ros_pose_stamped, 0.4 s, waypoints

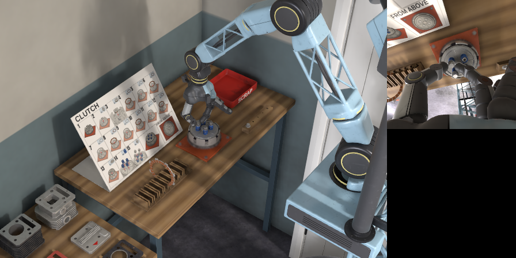R 667 50 118, 0 1 -100, -31 -95 -1, 15, tips 0 -20 175, 30 125 157, 0 18 178, -30 122 159. Base. Camera -359 1367 1486, 48 -60 -65, -78 -63 1
pose: {position: {x: 0.6669, y: 0.0500, z: 0.1180}, orientation: {x: -0.987, y: 0.158, z: -0.001, w: 0.005}}
gripper: {position: 0.0147}
thumb: {thumb_x: 0.0000, thumb_y: -0.0199, thumb_z: 0.1753}
index: {index_x: 0.0303, index_y: 0.1250, index_z: 0.1567}
middle: {middle_x: 0.0000, middle_y: 0.0181, middle_z: 0.1778}
ring: {ring_x: -0.0303, ring_y: 0.1224, ring_z: 0.1591}
base: {forward: 0.0000, left: 0.0000, turn_left: 0.000}

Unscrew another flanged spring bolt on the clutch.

pose: {position: {x: 0.6669, y: 0.0503, z: 0.1136}, orientation: {x: -0.881, y: 0.474, z: 0.002, w: 0.000}}
gripper: {position: 0.0151}
thumb: {thumb_x: 0.0000, thumb_y: -0.0202, thumb_z: 0.1754}
index: {index_x: 0.0303, index_y: 0.1247, index_z: 0.1569}
middle: {middle_x: 0.0000, middle_y: 0.0175, middle_z: 0.1779}
ring: {ring_x: -0.0303, ring_y: 0.1256, ring_z: 0.1559}
